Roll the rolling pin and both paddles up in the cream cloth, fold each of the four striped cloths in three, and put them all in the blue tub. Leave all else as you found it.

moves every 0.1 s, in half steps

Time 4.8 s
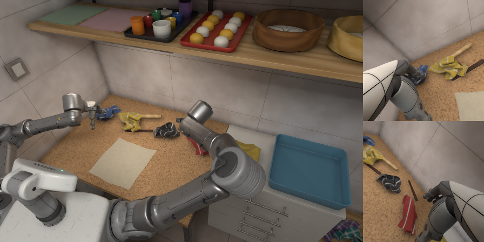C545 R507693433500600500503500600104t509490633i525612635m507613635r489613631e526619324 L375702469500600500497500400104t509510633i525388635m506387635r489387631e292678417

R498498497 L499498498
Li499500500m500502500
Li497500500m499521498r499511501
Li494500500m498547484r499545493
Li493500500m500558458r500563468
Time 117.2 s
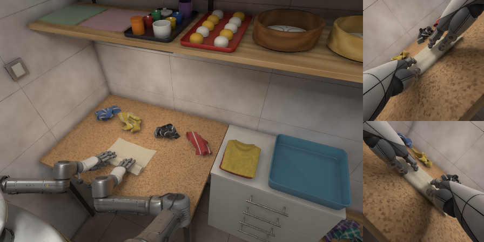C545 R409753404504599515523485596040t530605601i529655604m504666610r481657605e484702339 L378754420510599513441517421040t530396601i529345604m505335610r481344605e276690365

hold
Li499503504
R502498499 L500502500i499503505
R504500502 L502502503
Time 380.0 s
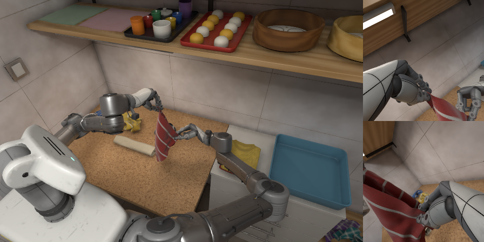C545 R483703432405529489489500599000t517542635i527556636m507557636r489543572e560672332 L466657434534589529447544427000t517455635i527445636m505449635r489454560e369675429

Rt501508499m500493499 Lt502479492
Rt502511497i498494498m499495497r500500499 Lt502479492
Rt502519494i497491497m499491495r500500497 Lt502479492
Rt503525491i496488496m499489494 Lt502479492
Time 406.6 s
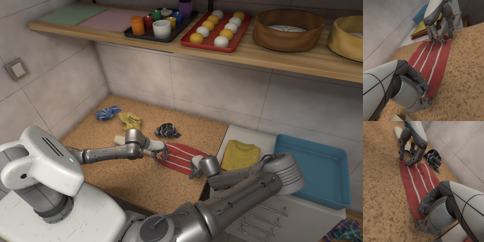C545 R505748408500600499465501594018t515532635i525566635m506565635r489544572e563643337 L458749433499600499406499465012t516465634i525436635m507437635r489457571e349707406

R497504506t501507499i501496500m500495500 L505506502t501495500i500505500m500505500
R498504508t502509499i501495500m500495500 L504506500t501495500i501504500m500504500
R497502506i500496500m500495500 Lt501495500i501504500m500504500
Rt502510499i500495500m500495500 L502508499t501493499i500505500m500505500
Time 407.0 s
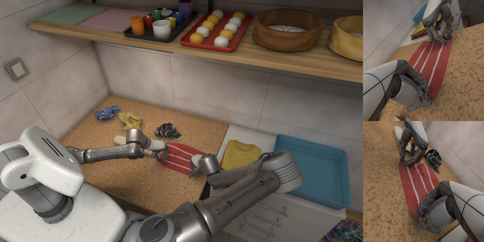C545 R505748410500600499465501594007t516537635i526560635m506559635r489544572e562642339 L459748433499600499406499465005t516463635i526442635m507442635r489457571e350707406

Rt501508499i500495500m500495500 L502506499t501492499i500505500m500505500
Rt501507499i500495500m500495500 Lt502491499i500505500m500505500
Rt501505500i500495500m500495500 Lt502490499i500505499m500505500
R501502497t501505500i500495499m500497500 Lt501491498i499502499m500502499
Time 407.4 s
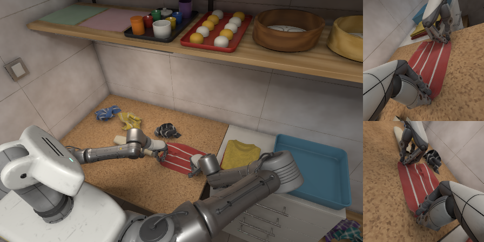C545 R505748410500600500465501594000t517541635i526556636m507556636r489544572e562643339 L459748433499600499406498465000t516463636i526447635m507446636r489457571e351707406

Rt501506500i500495499m500499499 Lt502483495i498505498m499506497r500500498
Rt501506498i499497499m500496498 Lt503477492i498507497m499508495r500500497
Rt502513495i498494498m500492496r500500498 Lt503477491i498508497m499508496r500500497
Rt502519493i496491497m499489495r500500497 Lt502480492r500500497
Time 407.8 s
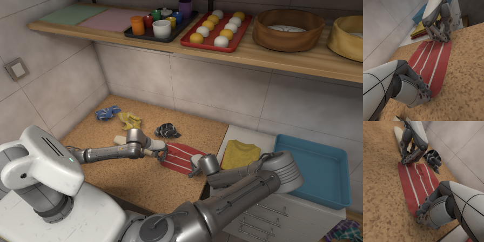C545 R505748410500600500465501594000t517542635i526553635m507555636r489544571e562643338 L459749433499600499406498465000t517456635i526449635m507451633r489457568e351707406

Rt502521492i497491496m499489495r500500497 Lt502480493r500500497
Rt502521492r500500497 Lt502481493i497507497r500500497
Rt502521493r500500497 Lt502481493r500500497
Rt502521492r500500497 Lt502481493r500499497
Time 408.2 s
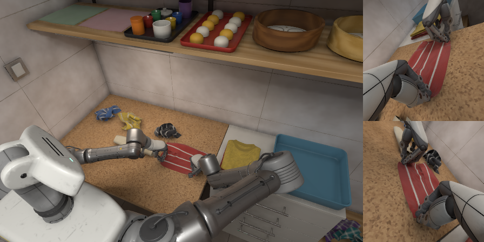C545 R505748410500600500465501594000t517543635i526551634m508555636r489544567e562643338 L459749433499600499406498465000t517456635i526449635m507452633r489457564e351707406

Rt502520492r500500497 Lt502481493r500499497
Rt502520493r500501497 Lt502481493
Rt502520493r500501497 Lt502481493r500499498
Rt502520493r500501497 L501504497t502481493
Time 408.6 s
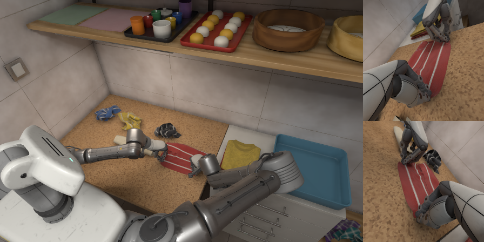C545 R505748410500600500465501594000t517543635i526550634m508555636r489545563e562643338 L459749433499600499406498465000t517456635i525449635m507452633r489455562e351707406

R499500498t502520493 L501502497t502481493r500499499
R499496498t502520493r500501498 L501500497t502481493r500498499
R499494498t502520493 L501496497t502481493
R499490498t502520492r499501499 L499492498t502481493
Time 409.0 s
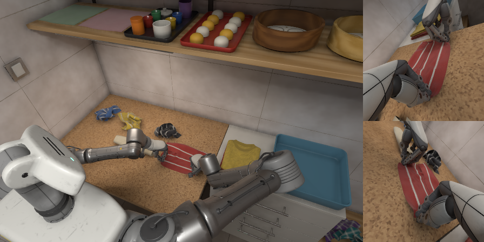C545 R505748410500600499465501594000t517543635i526550634m508555636r489546560e562642338 L459748433499600499406498465000t518455635i526448635m507452633r489453560e351707406

R502486499498502501500t502520492 L500486500499498498500t502481493
R502484499498506504500t502520492r500501500 L498484501496494498500t502482493
R505480502497512511500t502520493m498489495 L498480504488488495500t502482493
R508478502494518517500t502520493 L495478507483484494500t502482493
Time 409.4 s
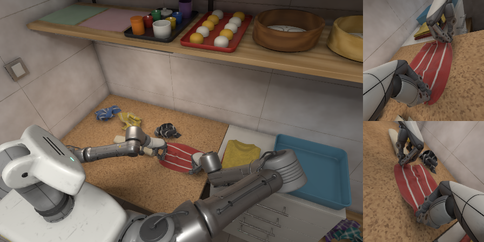C545 R506744410495600497471501596000t517543635i526550634m508555636r489547560e563640337 L459745434501600493408499460000t518455635i526447635m507451633r489453560e350707407

R509476504491520521500t502520493 L496476509480480493500t502482493
R509476504490522522500t502520492 L493476508477476492500t502482493
R509478504490522519500t502520492 L495478507480478493500t502482493
R508484502493518516500t502520492 L495482507484482493500t500499500i500498500m500494502r500501502
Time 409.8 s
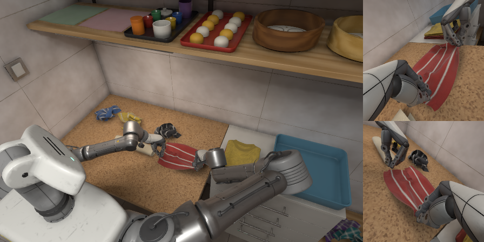C545 R507740411479598492486505599000t517543635i526550634m508555636r489547560e564637334 L459740435509598480415496447000t518455635i526447635m507451633r489453560e349707406

R504490500496510509500t502520492 L498490504491490496500r500502506
Rt502520492 Lt500498499r500503507
Rt502520492 Lr500502506
Rt502520492 L499498498500500500500i499502500m500498501
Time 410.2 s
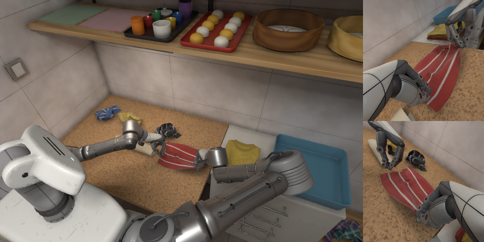C545 R508739411476597492488506599000t517543635i526550634m508555636r489547560e565636334 L458740436510597477417496444000t518455634i526444636m507447634r489456567e349707406

Rt502520492 Lt501497498i499502499m500499500
Rt502520493 Lt501497499i499503499r500500499
Rt502520493 Lt501496499
Rt502520493 L498498497503502501500t500498499i500501499m500498501
Rt502520492 L498498492506508503500t499508500i501491501m500488502r500500501
